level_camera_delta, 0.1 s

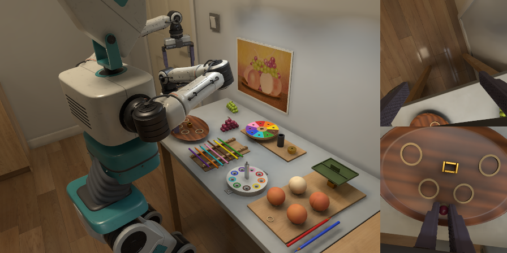R -130 674 1149, 0 100 0, 49 0 -87, 16. L -99 507 1489, 0 100 0, 95 0 32, 128. Base. Camera 702, -5 50 86, 100 9 0

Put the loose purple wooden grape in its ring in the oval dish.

R500500500500500500512 B500500500
